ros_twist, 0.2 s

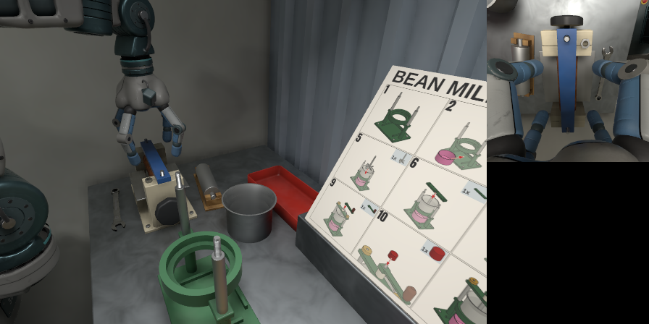R 488 75 162, 0 0 -100, -64 77 0, 100, tips 0 -59 157, 59 0 158, 0 60 158, -60 0 158. Base. Camera 366 -527 431, 45 75 -48, 85 -52 -2

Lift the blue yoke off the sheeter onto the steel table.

twist: {linear: {x: 0.000, y: 0.000, z: 0.000}, angular: {x: 0.00, y: 0.00, z: 0.03}}
gripper: {position: 0.100}
thumb: {thumb_x: 0.000, thumb_y: 0.000, thumb_z: 0.000}
index: {index_x: 0.000, index_y: 0.000, index_z: 0.000}
middle: {middle_x: 0.000, middle_y: 0.000, middle_z: 0.000}
ring: {ring_x: 0.000, ring_y: 0.000, ring_z: 0.000}
cmd_vel: {linear: {x: 0.000, y: 0.000}, angular: {z: 0.00}}
